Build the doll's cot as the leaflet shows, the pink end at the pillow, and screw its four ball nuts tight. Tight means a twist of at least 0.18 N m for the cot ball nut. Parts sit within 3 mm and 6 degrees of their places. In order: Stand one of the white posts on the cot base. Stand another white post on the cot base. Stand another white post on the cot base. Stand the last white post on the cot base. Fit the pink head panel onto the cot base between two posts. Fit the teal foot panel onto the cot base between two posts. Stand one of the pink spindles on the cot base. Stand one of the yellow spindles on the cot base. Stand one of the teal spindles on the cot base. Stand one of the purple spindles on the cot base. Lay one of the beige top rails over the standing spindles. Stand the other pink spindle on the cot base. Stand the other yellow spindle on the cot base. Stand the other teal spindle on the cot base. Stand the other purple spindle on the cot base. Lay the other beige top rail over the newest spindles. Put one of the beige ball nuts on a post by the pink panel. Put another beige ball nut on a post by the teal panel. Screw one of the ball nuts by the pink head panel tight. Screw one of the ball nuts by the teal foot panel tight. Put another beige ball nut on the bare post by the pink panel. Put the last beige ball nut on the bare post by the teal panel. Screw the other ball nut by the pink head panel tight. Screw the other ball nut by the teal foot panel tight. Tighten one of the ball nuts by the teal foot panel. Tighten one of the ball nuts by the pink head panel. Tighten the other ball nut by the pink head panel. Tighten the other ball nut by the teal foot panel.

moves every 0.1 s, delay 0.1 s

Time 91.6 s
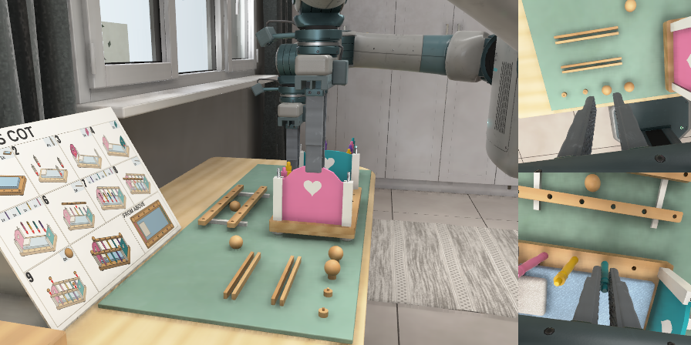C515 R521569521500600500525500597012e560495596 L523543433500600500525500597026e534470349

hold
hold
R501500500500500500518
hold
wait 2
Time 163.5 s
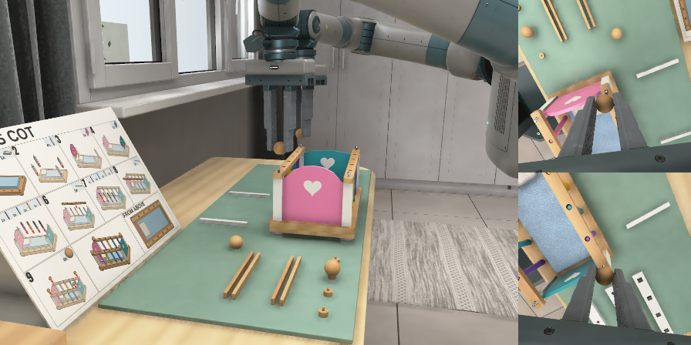C515 R527550547500600500438501578025e580485614 L511546482501600499411501546025e515464398

hold
hold
L501501499
hold
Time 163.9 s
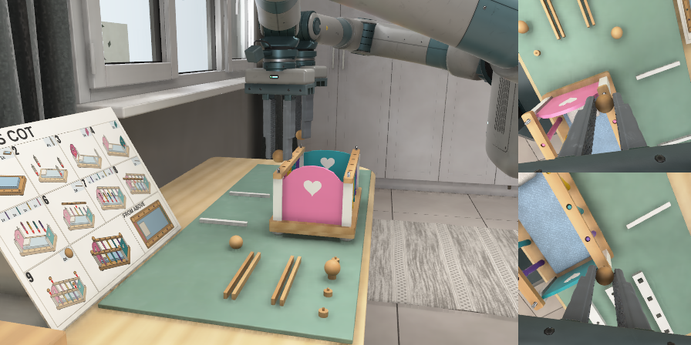C515 R527550547500600500438500578025e580486614 L510550482500600500410500544025e514467399

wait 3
R501499499 L501499498
R501499498
hold
hold
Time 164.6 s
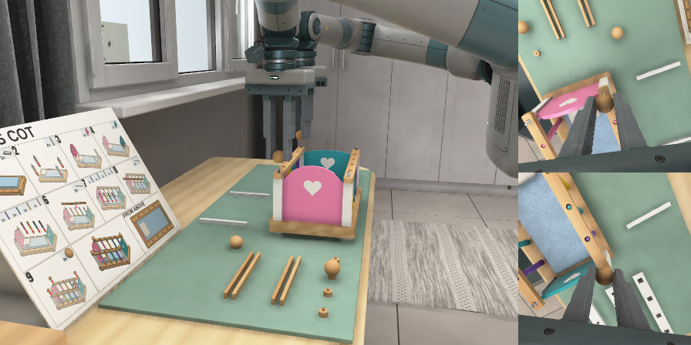C515 R527550547500600500438500578025e580486614 L511550482500600500410500544025e514467398

hold
hold
R500503500 L500503498
R500506500 L499506498
R500508500 L499508498
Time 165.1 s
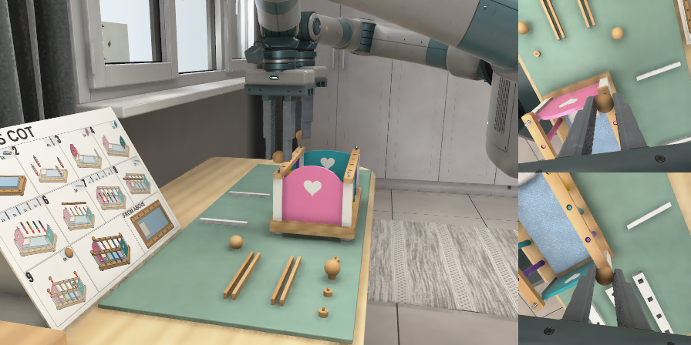C515 R527551547500600500438500578025e580486614 L510551481500600500410500544025e514467398

R501508499 L500508499
R501508499 L501508499
R501507499 L501508499
R501505500
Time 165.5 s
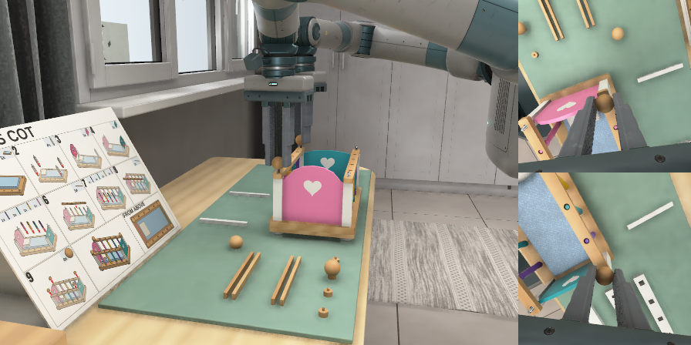C515 R527554547500600500438500578025e579488614 L510553481500600500410500544025e513469398

hold
hold
R501500499
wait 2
R501500499500523500500e499496499 L501501500500523500500e499503501
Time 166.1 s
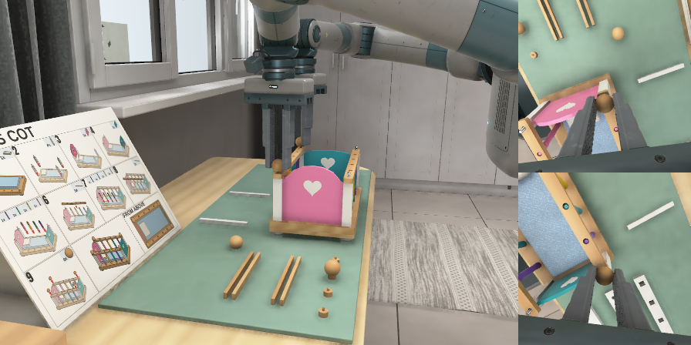C515 R527555547500600500438500578025e579489614 L510554481500600500410500544025e513469398

R501500499500546500500 L500501500500546500500
R501500499500564500500 L500501500500564500500
R500500499500571500500e500493499 L500501500500571500500
R500500499500574500500 L500501500500573500500
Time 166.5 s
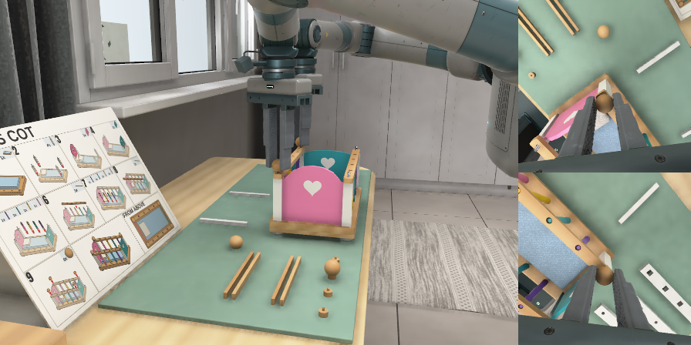C515 R527555547500600500471500596025e579487614 L510554481500600500433500574025e513471398

R500500499500575500500 L500501500500574500500e496514499
R500500499500575500500 L501501500500575500500
R500500499500575501500 L501501500500575500500
R501500499500576501500e501493499 L501501500500575500500e497513499
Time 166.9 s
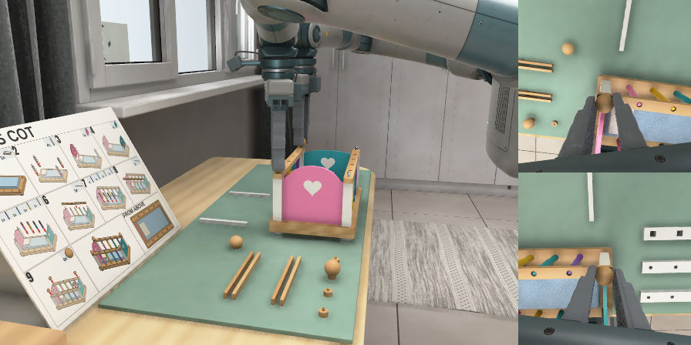C515 R527555547500600500550500587025e579485614 L510554481500600500507500600025e511475398

R501500499500576501500 L501501499500575500500
R501500499500576501500 L501501499500576500500
R500500499500575500500e500493498 L501501499500576501500e497512499
R500501499500575500500 L501501499500575501500
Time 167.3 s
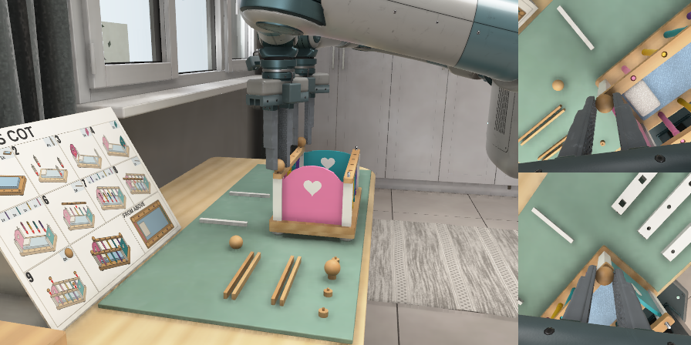C515 R527555547500600501598500521025e580482613 L510554482500600500578500562025e511479397

R500501500500575501500 L501501499500575500500
R500501500500575501500e501492499 L501501499500576500500e498511500
R500501500500576501500 L501501499500577500500
R500501500500578501500 L501501499500578500500
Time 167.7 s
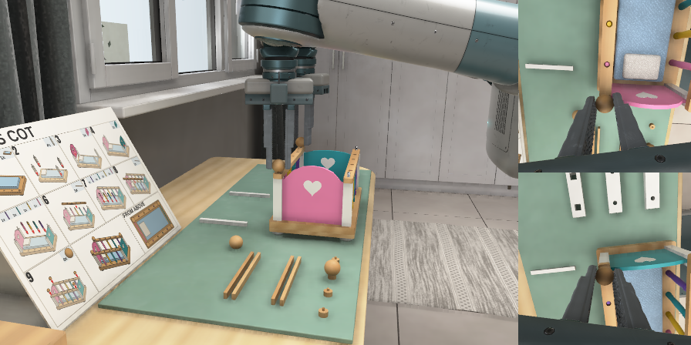C515 R527555547500600500582500442025e580480613 L510554481500600500599500485025e510483397

R501501499500579501500e500491497 L501501499500578500500e498511500
R501501500500579500500 L501501499500579500500
R501501500500579500500 L501501499500579500500
R501501500500578500500 L501501499500578500500e498511501
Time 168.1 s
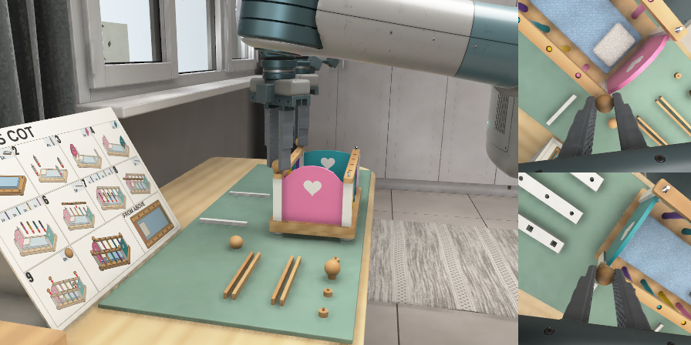C515 R527555547500600500509500400025e580477612 L510555481500600500553500415025e509486397

R501501499500577500500 L501501499500577500500
R501501499500576500500e498489495 L501501499500576501500e500508500
R501501499500575500500 L500501499500576500500
R500501499500575500500 L500501498500576500500
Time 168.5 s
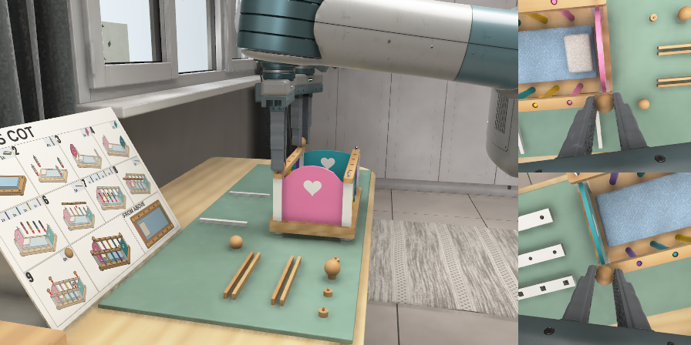C515 R527555547500600500431500428025e581474612 L510555481500600500471500404025e509488397

R500501500500575500500 L500501499500575500500e499508500
R500501500500571500500 L500501499500571500500
R501501499500552500500 L500501499500552500500
R501501499500530500500 L500501499500531500500
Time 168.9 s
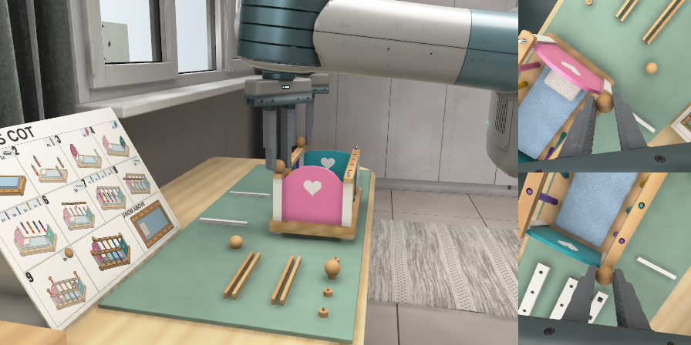C515 R527555547500600500400500501025e581470611 L510555481500600500410500456025e509491397

hold
hold
hold
hold
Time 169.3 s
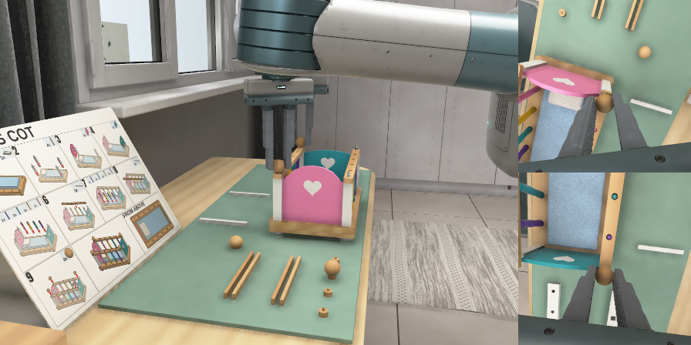C515 R527555547500600500404500527025e581470610 L510555481501600500402501481025e509491397

R501501500500500500515 L501501499500500501514
R501501500500500500506 L501501499500500501506
R500499499500496500493e498498498 L501500499500496500493
R501496499500476500500e499499499 L500497499500476500500
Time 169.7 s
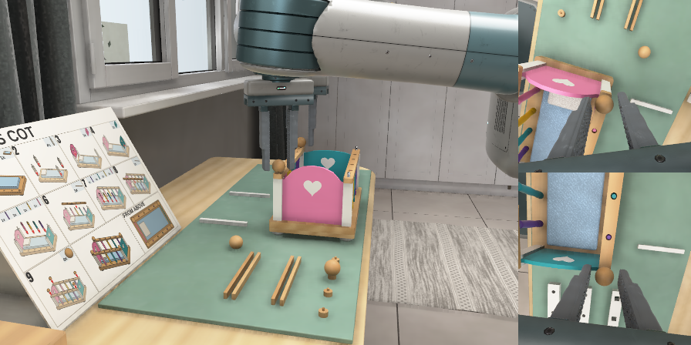C515 R527555547500600500404500528038e581470610 L510555481500600500402500481031e509491396

R501495499500453500500 L500493500500453500500
R501495499500435500500 L501492500500435500500e501490502
R501497500500427500500 L501493500500427500500e501489502
R500498500500424500500 L501496500500424500500e501490502
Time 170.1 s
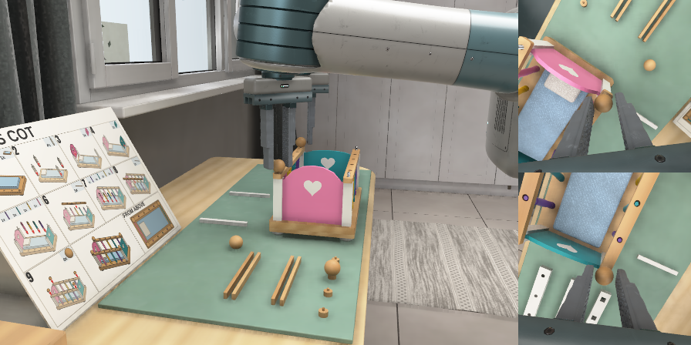C515 R527554547500600500401500488033e581470611 L510554481500600500417500444032e509490396

R500499500500423500500 L501498500500423500500e501491501
R501499499500422500500 L501499499500422500500
R501499499500422500500 L501499499500422500500
R501499499500422500500e498512502 L501499500500422500500e501491501
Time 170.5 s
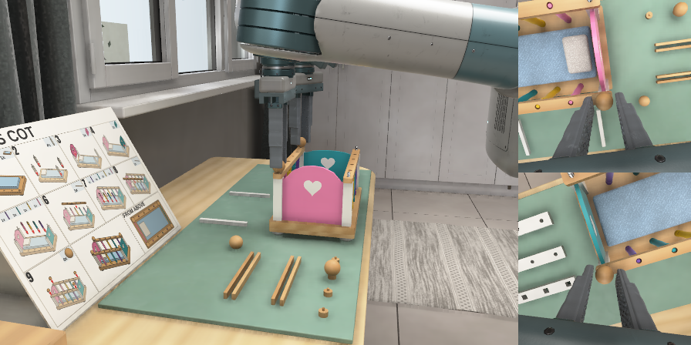C515 R527554547501600500443500418033e581474612 L510553481500600500487500401032e509486396

R501500499500422500500 L501499500500422500500
R501499500500422500500 L501499499500422500500
R501500500500422500500e499510502 L501499499500422500500e502489502
R501499500499423500500 L501499499500423500500
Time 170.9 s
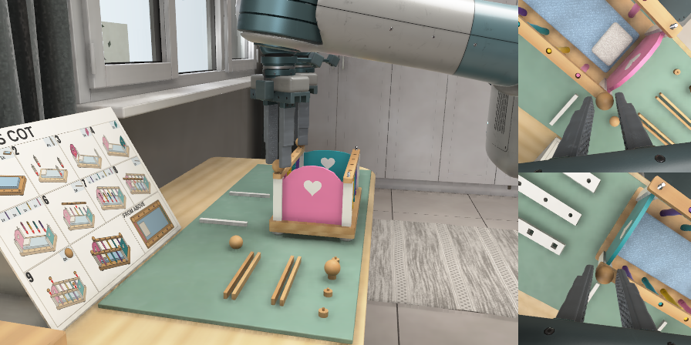C515 R527554547500600501526500403033e580478612 L510553481500600500567500426032e510483396

R501499499500423500500 L501499499500423500500
R501499499500422500500e498509501 L500499500500422500500e502489502
R501500499500422500500 L501499499500422499500
R500499499500422500500 L500499499500422499500
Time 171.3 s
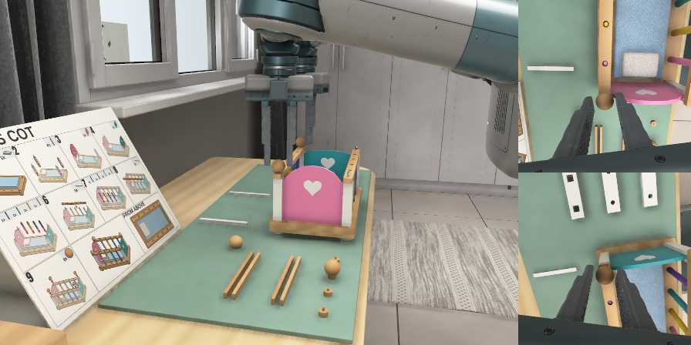C515 R527554547500600500590500457033e580480613 L510553481499600500600501502032e511480397

R501499499500422500500e498509501 L501499499500422500500e502489502
R501499499500422500500 L501499500500422500500
R501499499500422500500 L501499500500422500500e503486503
R501499500500423500500 L501499500500423500500
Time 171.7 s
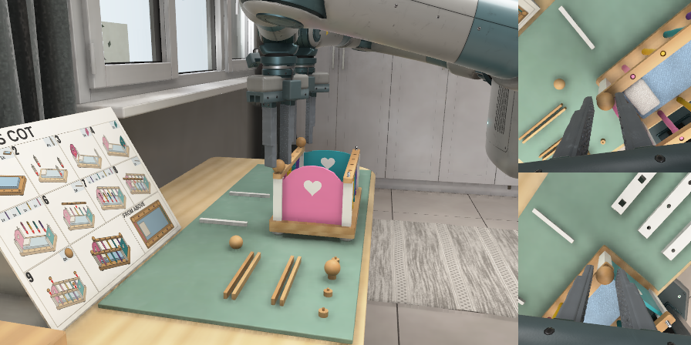C515 R527554547500600500591500540033e580483614 L510553481500600500563500578032e511476397

R501499500500423500500e498508500 L501500499500423500500
R501499500500423500500 L501500499500422500500
R501499499500422500500 L501502499500422500500e503488503
R501500499500422500500 L501503499500422500500
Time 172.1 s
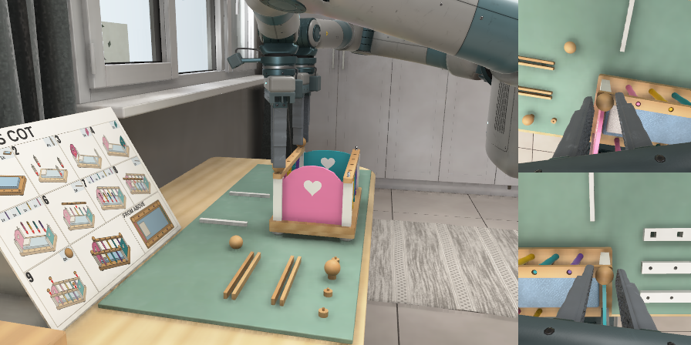C515 R527554547500600500529501596033e580486614 L510553481500600499482501598032e512471398

R501500499500426500500e497507499 L501503500500426500500
R500499500501446500500 L501502500501446500500
R500499499501469501467 L501500500501469500467
L501500499
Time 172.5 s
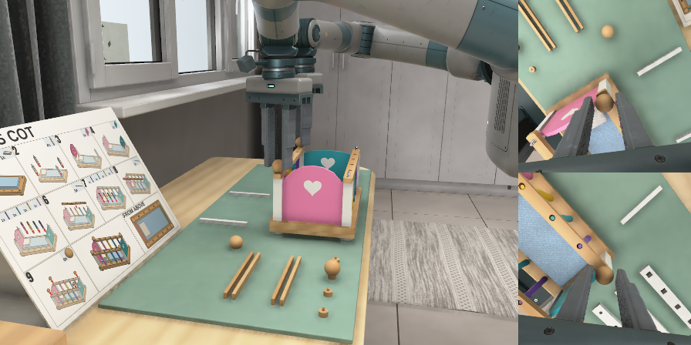C515 R527554547500600499452501588033e579488614 L510554481500600499417501556032e513468399

R501499499500496500500
hold
R501499499500504500500 L501500499500504500500
R501499499500523500500 L501500499500523500500
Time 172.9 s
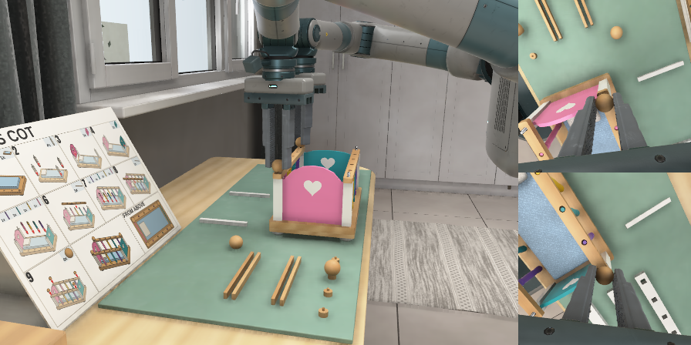C515 R527554547500600500442500582025e579488614 L510554481500600500411500546025e514467399

R501499499500545500500e500496499 L501500499500545500500e497509500
R501499499500562500500 L501500499500562500500
R501499499500570500500 L501500499500571500500
R501499499500573500500e500494499 L501500499500574500500
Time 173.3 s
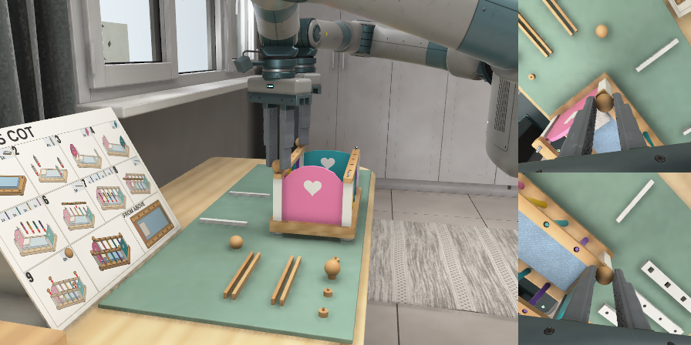C515 R527554547500600500477500597025e579487614 L510554481500600500435500576025e513469398

R501499499499574500500 L500500499500574501500
R501499499500575500500 L500500499500575501500e497512500
R501499499500575501500 L501500499500575501500
R500499499500575501500e500491498 L501500499500575500500
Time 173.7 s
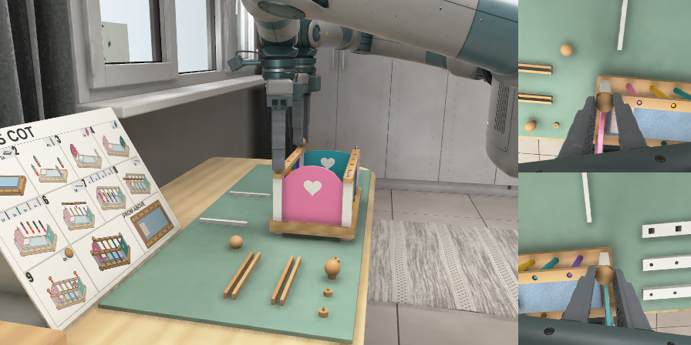C515 R527554547500600500555500583025e580485614 L510554481500600500511500599025e512474397

R500499499500575501500 L501500499500575500500
R500499499500575501500 L500500499500575501500
R500499499500575501500e501493499 L500500499500575501500e497512501
R500499500500575501500 L500500499500574501500
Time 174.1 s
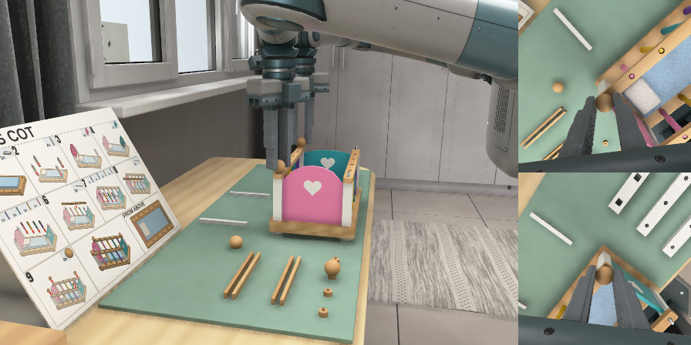C515 R527554547500600501599500515025e580482613 L510554481500600500581500559025e511478397

R500499500500575501500 L500500499500574501500
R500499500500575501500e501492499 L500500499500575501500
R501499500500575501500 L500500500500575501500
R501499499501575501500 L500500500500575501500e498509502
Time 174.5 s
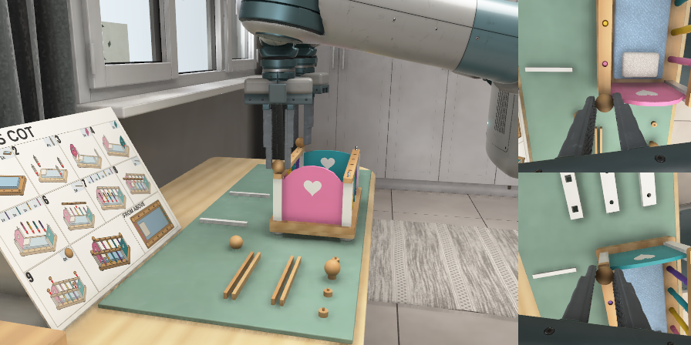C515 R527554547501600500578499437025e580480613 L510554481500600500598500480025e510482396

R501499499501575500500 L501500500500575501500
R501499499501575500500e499490496 L501500500500575501500
R501499500500575500500 L501500499500575501500
R501500500500574500500 L501500499500575500500e499508499
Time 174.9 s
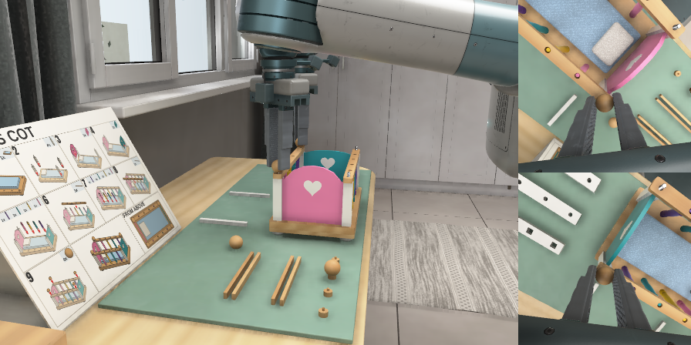C515 R527554547500600500506500400025e580477612 L510554481500600500551500414025e510484397

R501500500500574500500 L501500499500575500500
R501500500500575500500e499488495 L501500499500575500500
R501500499501575500500 L501500499500575500500
R501500499501575500500 L501500499500575500500
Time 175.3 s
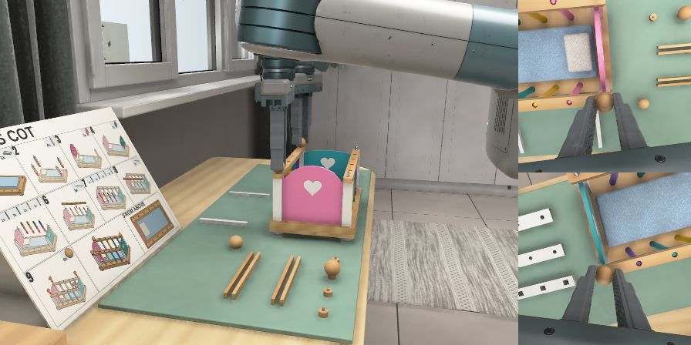C515 R527554547500600500431500428025e581474612 L510554481500600500471500404025e509487397

R501500499500575500500 L500500499500574500500e499508500
R501500500500574500500 L500500499500574500500
R501499500500558500500 L500500500500558500500
R500499499500536500500 L501500500500536500500
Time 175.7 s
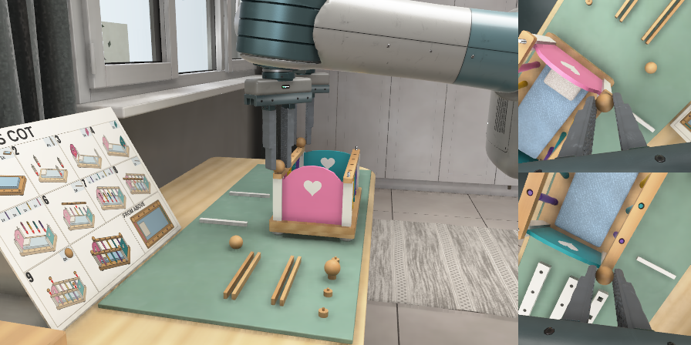C515 R527554547500600500400500502025e581470611 L510554481500600500410500456025e509490397

hold
hold
L501500499
R501499500
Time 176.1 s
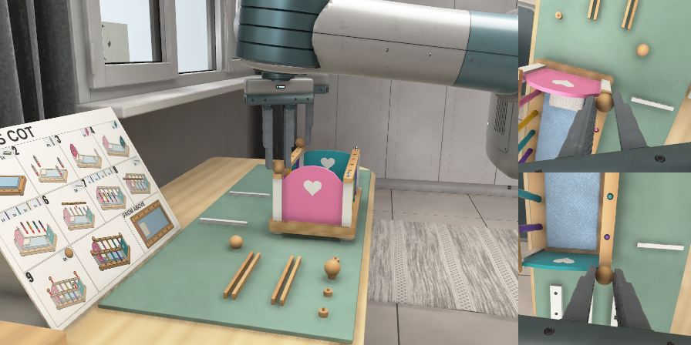C515 R527554547500600500405500532025e581469610 L510554481501600500401501486025e509491397

R501499500500500500514 L501500499500500500515
R501499500500500500506 L501500499500500500506
hold
R501499499
